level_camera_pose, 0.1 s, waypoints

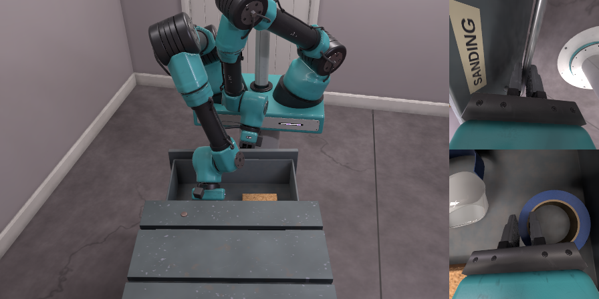R -77 963 829, -4 73 -68, -100 0 5, 21. L 36 935 1083, -22 86 -45, 2 47 88, 12. Camera 992, -2 63 77, 100 3 0
R481741457496573432400500505021 L509734521478586455502547588012

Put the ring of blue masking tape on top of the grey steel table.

R481736458496573432400499505000 L509734521477587455502546589000
